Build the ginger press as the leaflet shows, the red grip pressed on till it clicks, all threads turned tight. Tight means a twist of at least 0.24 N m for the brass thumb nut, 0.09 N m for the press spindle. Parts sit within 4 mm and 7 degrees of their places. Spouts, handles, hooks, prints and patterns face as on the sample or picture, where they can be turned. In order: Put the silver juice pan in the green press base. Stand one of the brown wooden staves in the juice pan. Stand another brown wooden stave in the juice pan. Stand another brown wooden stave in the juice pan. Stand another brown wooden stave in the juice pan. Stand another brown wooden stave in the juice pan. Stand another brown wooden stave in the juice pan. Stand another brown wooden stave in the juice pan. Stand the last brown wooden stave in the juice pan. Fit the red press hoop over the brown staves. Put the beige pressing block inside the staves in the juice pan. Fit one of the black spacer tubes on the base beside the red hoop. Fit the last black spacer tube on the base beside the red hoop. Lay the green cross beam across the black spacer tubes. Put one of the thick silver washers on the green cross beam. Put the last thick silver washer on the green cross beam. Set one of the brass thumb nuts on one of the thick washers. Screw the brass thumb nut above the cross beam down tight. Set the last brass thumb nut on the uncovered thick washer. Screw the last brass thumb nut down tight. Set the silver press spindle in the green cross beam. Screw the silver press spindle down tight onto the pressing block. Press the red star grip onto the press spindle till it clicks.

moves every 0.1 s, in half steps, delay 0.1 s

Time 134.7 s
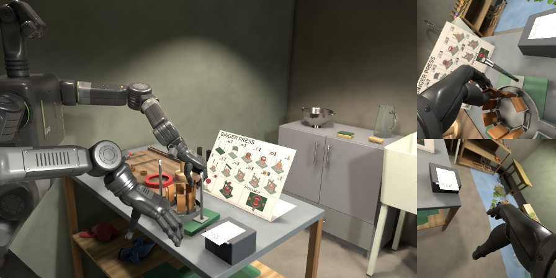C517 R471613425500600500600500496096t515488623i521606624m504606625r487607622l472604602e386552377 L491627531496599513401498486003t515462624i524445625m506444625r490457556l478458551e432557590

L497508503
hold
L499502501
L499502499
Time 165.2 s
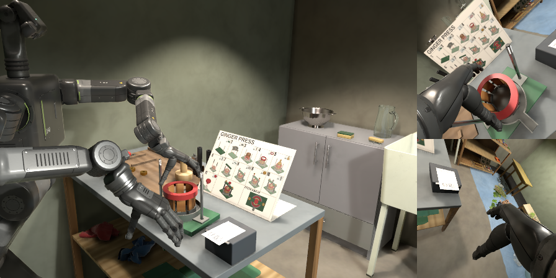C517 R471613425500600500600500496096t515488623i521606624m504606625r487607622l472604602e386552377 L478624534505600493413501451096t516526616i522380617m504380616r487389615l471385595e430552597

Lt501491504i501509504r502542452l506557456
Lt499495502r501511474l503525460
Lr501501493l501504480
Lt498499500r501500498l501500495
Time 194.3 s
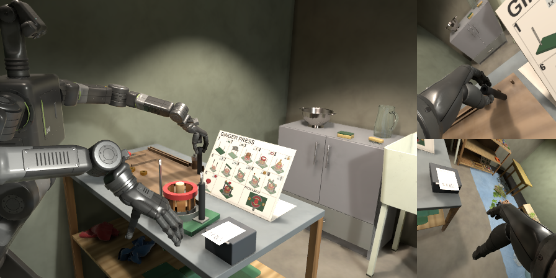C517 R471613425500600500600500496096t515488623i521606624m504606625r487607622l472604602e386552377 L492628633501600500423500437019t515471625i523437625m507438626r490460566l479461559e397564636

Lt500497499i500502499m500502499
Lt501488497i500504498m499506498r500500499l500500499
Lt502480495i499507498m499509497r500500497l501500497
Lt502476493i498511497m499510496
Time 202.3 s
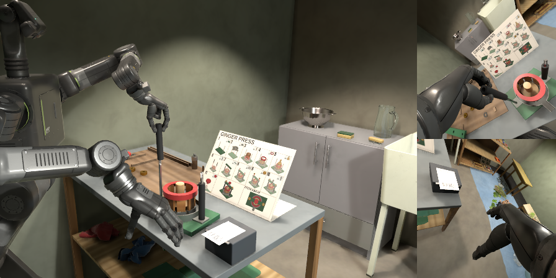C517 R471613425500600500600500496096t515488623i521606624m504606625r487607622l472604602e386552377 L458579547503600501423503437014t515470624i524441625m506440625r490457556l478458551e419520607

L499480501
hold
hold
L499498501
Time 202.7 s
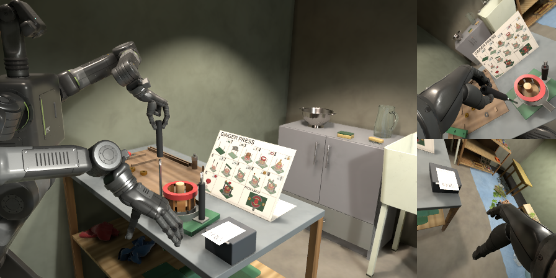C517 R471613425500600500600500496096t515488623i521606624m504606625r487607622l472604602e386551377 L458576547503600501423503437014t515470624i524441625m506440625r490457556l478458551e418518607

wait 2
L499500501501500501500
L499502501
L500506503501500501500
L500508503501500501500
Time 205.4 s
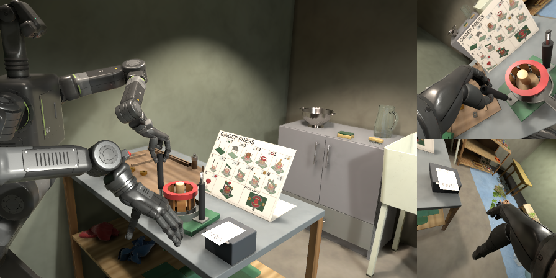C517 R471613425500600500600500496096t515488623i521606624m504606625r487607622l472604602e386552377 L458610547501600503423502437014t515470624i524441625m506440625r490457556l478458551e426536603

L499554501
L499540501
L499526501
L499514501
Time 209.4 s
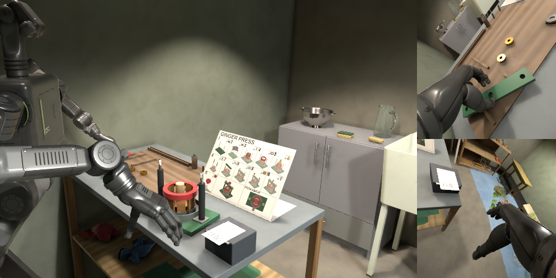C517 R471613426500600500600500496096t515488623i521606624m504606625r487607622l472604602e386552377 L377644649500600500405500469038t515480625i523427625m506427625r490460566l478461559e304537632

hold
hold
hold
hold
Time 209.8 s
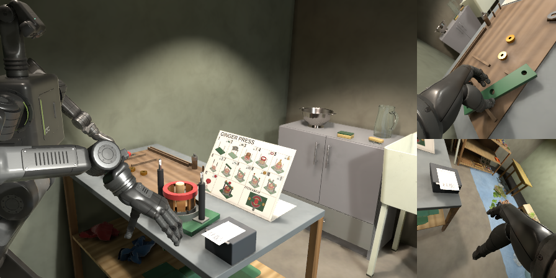C517 R471613425500600500600500496096t515488623i521606624m504606625r487607622l472604602e386552377 L376644650500600500405500469038t515480625i523427625m506427625r490460566l478461559e304537632

L504500498
L506500497
hold
hold
L503498500
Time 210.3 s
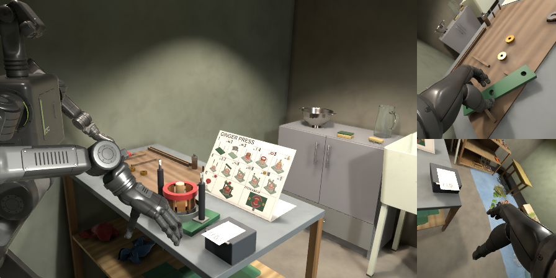C517 R471613426500600500600500496096t515488623i521606624m504606625r487607622l472604602e386552377 L376644650500600500405500469038t515480625i523427625m506427625r490460566l478461559e304537632

hold
Lt500503500i500497500m500496500
Lt500507500i500493500m500493500
L501498501
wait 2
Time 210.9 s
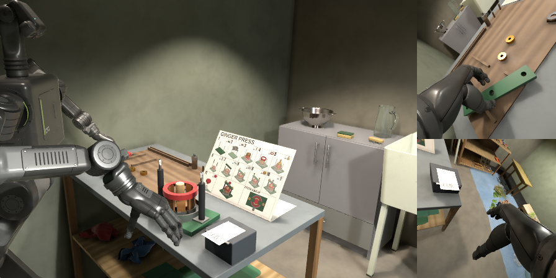C517 R471613425500600500600500496096t515488623i521606624m504606625r487607622l472604602e386552377 L377644650500600500405500469049t515485625i523421625m506421625r490460566l478461559e304537632

L503508500
L501518501501502501500
L501528501
L501530501
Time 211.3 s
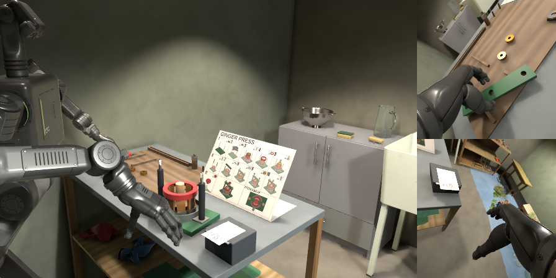C517 R471613425500600500600500496096t515488623i521606624m504606625r487607622l472604602e386552377 L377646650500600500405500469051t515486625i523420625m506420625r490460566l478461559e304539632

L501526501
L501516501
hold
L503500500
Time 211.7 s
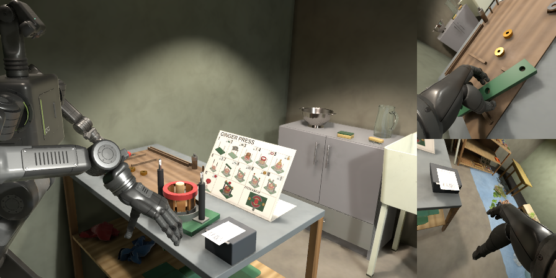C517 R471613426500600500600500496096t515488623i521606624m504606625r487607622l472604602e386552377 L376651650500600500405500469051t515486625i523420625m506420625r490460566l478461559e304544633

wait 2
Lt500495500i500503500m500503500
Lt500494500i500505500m500505500
Lt500494500
Lt500495500i500505500m500504500
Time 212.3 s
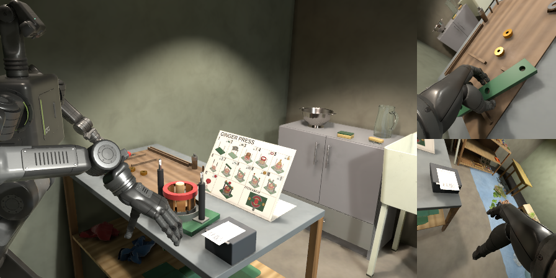C517 R471613425500600500600500496096t515488623i521606624m504606625r487607622l472604602e386552377 L377651650500600500405500469046t515483625i523422625m506423625r490460566l478461559e304544633

Lt500496500i500505500m500504500
Lt500496500i500505500m500504500
Lt500501500i500505500m500504500
Lt500499500i500501500m500499500
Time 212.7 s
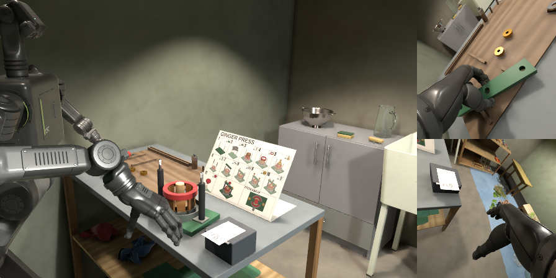C517 R471613425500600500600500496096t515488623i521606624m504606625r487607622l472604602e386552377 L377651650500600500405500469037t515480625i524428626m506428625r490460566l478461559e304544633

Lt501485496i499506498m500505498r500499499l501500499
Lt503470491i499512497m499511496r500500497l501500497
L501496499t504463486i498517495m499516494
L503486500t504466488r500500497
L504470501t503466488i498518495m500517494r500500497l500500498
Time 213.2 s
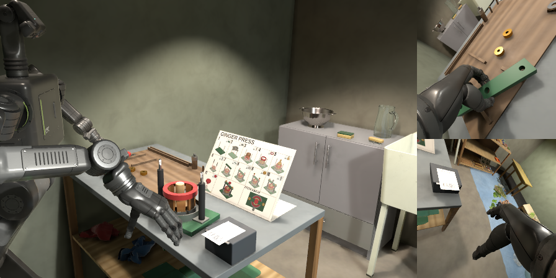C517 R471613426500600500600500496096t515488623i521606624m504606625r487607622l472604602e386552377 L376651650500600500405500469033t515477624i523429625m506429625r490460563l479461557e304544633

L506442500l500500498
L510420493r500500497l500499498
L522412477500498500500r500500497l500499498
L542414462500494500500
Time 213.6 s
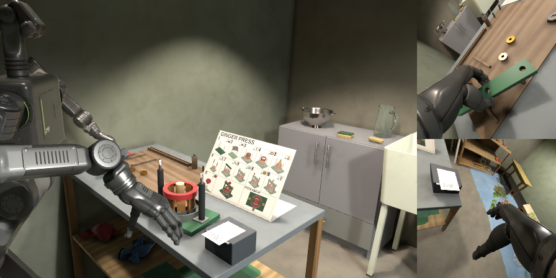C517 R471612426500600500600500496096t515488623i521606624m504606625r487607622l472604602e386552377 L377641650500600500405500469033t515477624i523429625m507429625r490460560l479460554e305536632

L564432445500492500500t504466487r500499498l500499498
L581452433500490500500
L590464426500488500500
L592466424500488500500r499499499l500499498
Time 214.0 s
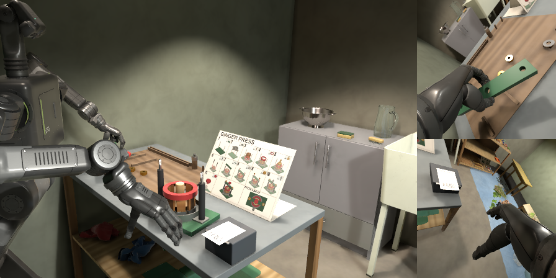C517 R471613426500600500600500496096t515488623i521606624m504606625r487607622l472604602e386552377 L390630639500600500407500463033t515477624i523429625m507429625r491459558l478459552e307531632

L590466423500488500500
L592466422500490500500e576558551
L590466426500490500500m498517494r500499499e597558549
L592466424500490500500
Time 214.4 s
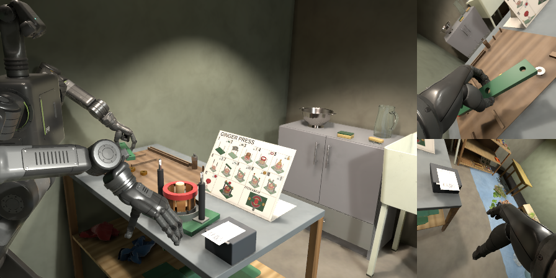C517 R471613426500600500600500496096t515488623i521606624m504606625r487607622l472604602e386552377 L408624624499600500410499456033t515477624i523429625m507429625r490458557l478458551e317542641

L590466423500488500500
L590464423501488499500
L590466423501488499500
L589466424500488500500
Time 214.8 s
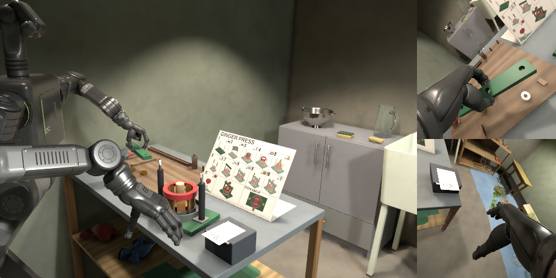C517 R471613426500600500600500496096t515488623i521606624m504606625r487607622l472604602e386552377 L426619609500600500414500449033t515477624i523429625m506429625r490458556l478458550e344551649

L583464422500488500500
L579462418500488500500e655514465
L570464409500488500500e652506451
L564462404501488499500e646500440
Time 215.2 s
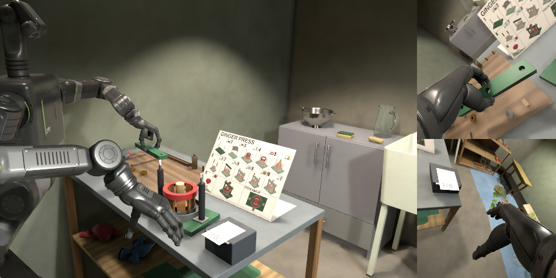C517 R471613426500600500600500496096t515488623i521606624m504606625r487607622l472604602e386552377 L442613593499600500419499442033t515477624i523429625m506429625r490458556l478458550e375556646

L557462403501488499500e636498425
L556460401500488500500e625494415
L556460398500486500500e615486411
L553462398500486500500e604462406
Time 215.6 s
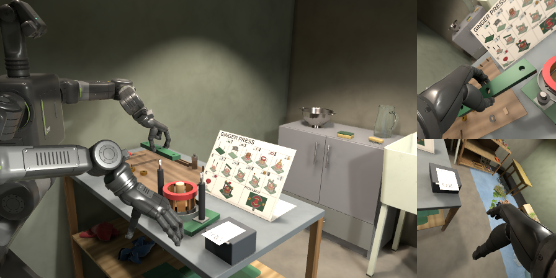C517 R471613425500600500600500496096t515488623i521606624m504606625r487607622l472604602e386551377 L454607574499600500424499435033t515477624i523429625m506429625r490458556l478458550e403556633

L553460398499488499500e591436399
Re501500501 L553458401499488499500e577416394
L553460401499488499500e564414387
L553460404500486500500e551420383
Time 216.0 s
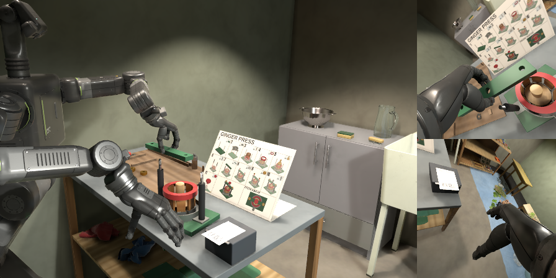C517 R472613425500600500600500496096t515488623i521606624m504606625r487607622l472604602e386552377 L466601553499600500431499428033t515477624i523429625m506429625r490458556l478458550e422546613

L550466407500488500500e541448385
L548474415500488497500e533476393
L534498436500492497500e524504420
L522516460499494499500e516518449
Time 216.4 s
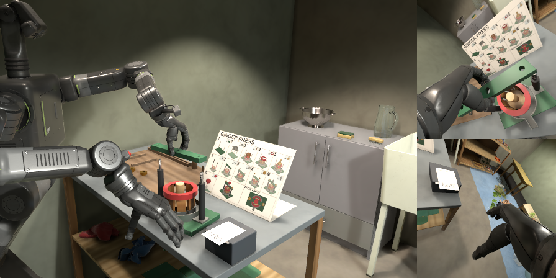C517 R471613425500600500600500496096t515488623i521606624m504606625r487607622l472604602e386552377 L476596535500600500437500422033t515477624i523429625m506429625r490458556l478458550e431535590

L507526484e509518473
L500522500
hold
L497498503
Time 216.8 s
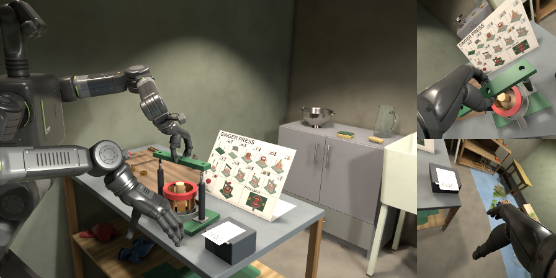C517 R471613425500600500600500496096t515488623i521606624m504606625r487607622l472604602e386551377 L478602531500600500438500421033t515477624i523429625m506429625r490458556l478458550e433539584

hold
Lt502466488m500517493r500499500
hold
hold
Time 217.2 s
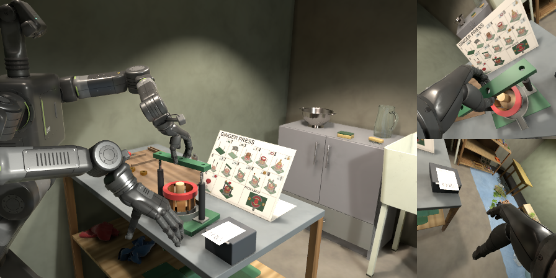C517 R471613425500600500600500496096t515488623i521606624m504606625r487607622l472604602e386551377 L478602531500600500438500421033t515477624i523429625m506429625r490457556l478458550e433539584

L494492503
L493490504
L492490506
hold
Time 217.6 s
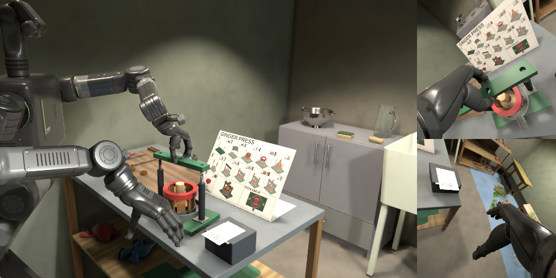C517 R471613425500600500600500496096t515488623i521606624m504606625r487607622l472604602e386551377 L478602532500600500438500421033t514477624i523429625m507429625r490457556l478458550e433539584

hold
hold
L497494500503498500500
L497498500
L497504500504496501500
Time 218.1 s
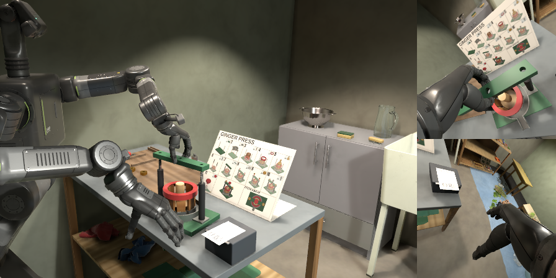C517 R471613425500600500600500496096t515488623i521606624m504606625r487607622l472604602e386551377 L478602532500600500438500421033t514477624i523429625m507429625r490457556l478458550e433539584

L497506503
L497506503
L497506503
L497504503
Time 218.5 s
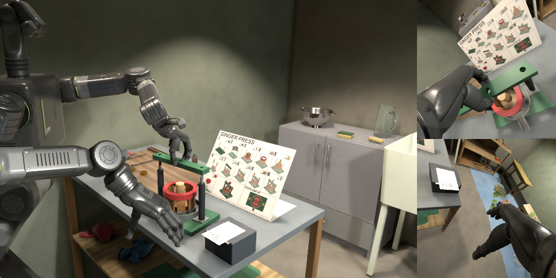C517 R471613425500600500600500496096t515488623i521606624m504606625r487607622l472604602e386551377 L478605532499600502440501420033t514477624i523429625m507429625r490457556l478458550e434541582

L497500500
L499494501
Lt504466487
hold
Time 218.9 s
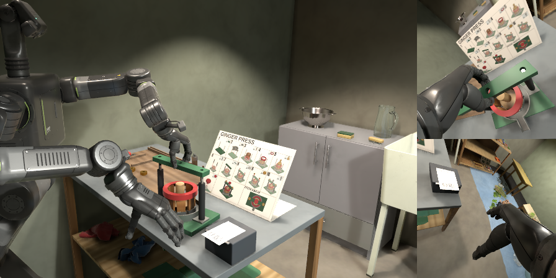C517 R471613425500600500600500496096t515488623i521606624m504606625r487607622l472604602e386551377 L478607532499600502440501420033t514477624i523429625m507429625r490457556l478458550e434542582

hold
L496498502
L496506502
L496516502
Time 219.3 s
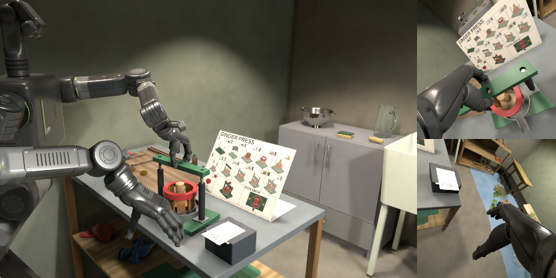C517 R471613425500600500600500496096t515488623i521606624m504606625r487607622l472604602e386551377 L478607532499600502440501420033t514477624i523429625m507429625r490457556l478458550e434542582

L499522501
L499522501
L499518501
L496508502
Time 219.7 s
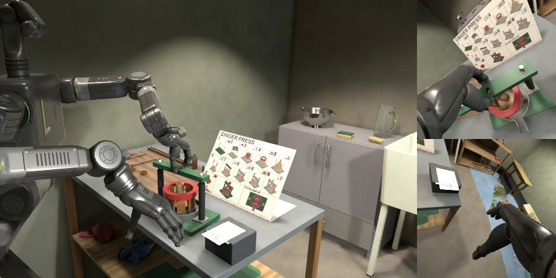C517 R471613425500600500600500496096t515488623i521606624m504606625r487607622l472604602e386551377 L478612532499600502440501420033t514477624i523429625m507429625r490457556l478458550e434545582

L496504502
hold
Lt505466487m498518492
hold
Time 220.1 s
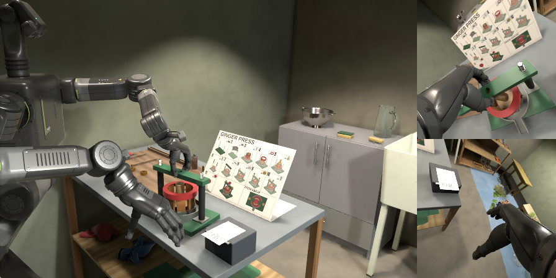C517 R471613425500600500600500496096t515488623i521606624m504606625r487607622l472604602e386551377 L478615532499600502440501420033t514477624i523429625m507429625r490457556l478458550e434547582

hold
L497496500t502482496i500509498m500509497
L496494502t500499500i501500500m501500500
Lt500501500i500499500m501499500
Lt500501500i499498500m500498500
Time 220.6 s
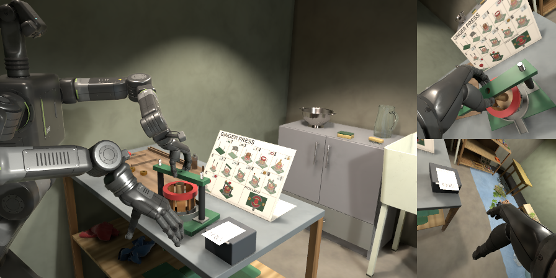C517 R471613425500600500600500496096t515488623i521606624m504606625r487607622l472604602e386551377 L478615532499600502440501420035t515479625i524428625m506428625r490457556l478458550e434547582

L499486501t500501500i499498500m500498500e500488497
L499476501t500502500i500498500m500498500e500478497
L497466503t500509499i500492500m500492500r500502503l500502503e499478501
L494466503m500493500r500503504l500501503e497484506
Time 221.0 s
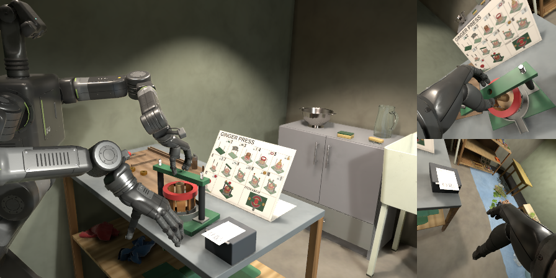C517 R471613425500600500600500496096t515488623i521606624m504606625r487607622l472604602e386552377 L478612532499600502440501420040t514480625i523426625m507426625r490457556l478458550e434544582

L494478506t501506500i500495500m500495500r500502506l501502506e499492504
L494496506t501501500m500499500l501501503e500498500
L497504506r500500503l501502503
Lt500499500r500500502l500501503
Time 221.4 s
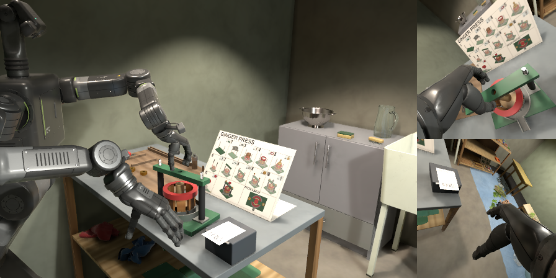C517 R471613425500600500600500496096t515488623i521606624m504606625r487607622l472604602e386552377 L477609532499600502440501420053t515488624i523420625m507419625r490460562l479460556e434542583

Lr500500502
Lr500500502
Lr500500502l500500502
Li500499500m500501500
Lt500506501i499493501m499511495
Lt500515501i496483501m498529479
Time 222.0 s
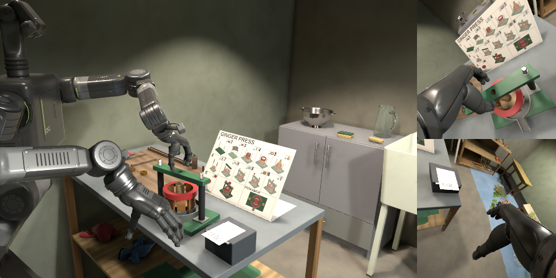C517 R471613425500600500600500496096t515488623i521606624m504606625r487607622l472604602e386551377 L477609532499600502440501420052t515487624i523419625m507420625r490460565l478461560e434543583

Lt500521499i494480499m499534460
Lt500519498i494483497m501524457
Lt500512498i495491497m501510474
Lm501503490
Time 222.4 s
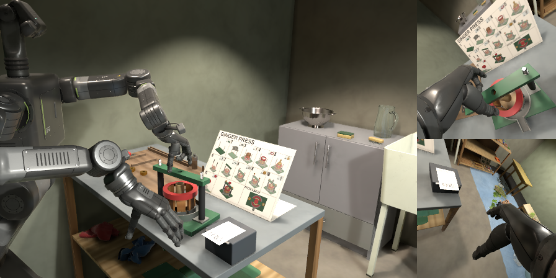C517 R471613425500600500600500496096t515488623i521606624m504606625r487607622l472604602e386551377 L477609532499600502440501420068t515509624i517397625m506456582r490460566l478461560e434543583

Lm500500495
Li500499500
Lm500499497
hold
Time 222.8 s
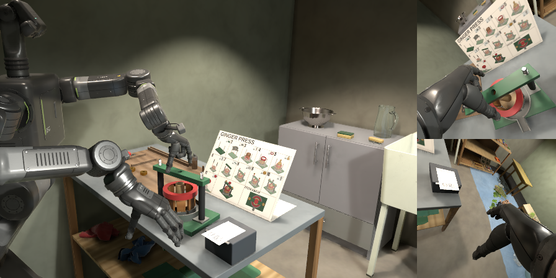C517 R471613425500600500600500496096t515488623i521606624m504606625r487607622l472604602e386551377 L477609532499600502440501420072t515512623i515394623m506456575r490460566l478461560e434543583

hold
L496486504500502500500t500495502i500505502
L490474510500506500500t500489501i500511502
L475464529500518500500t500488501i500511501
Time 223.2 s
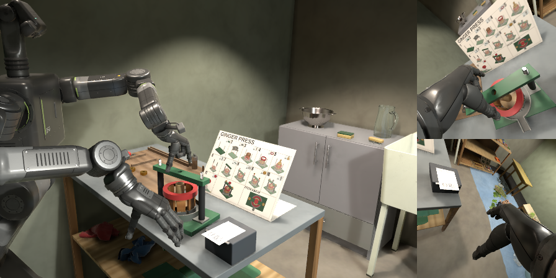C517 R471613425500600500600500496096t515488623i521606624m504606625r487607622l472604602e386551377 L477608533499600502439501421069t515510624i515397624m506456575r490460566l478461560e434542583

L459464549500530500500t500488500i500512499
L444474571497544500500i500511491
L431484584497552500500i500513485e442474627
L426492589499556501500t500500497i501511484e427482632
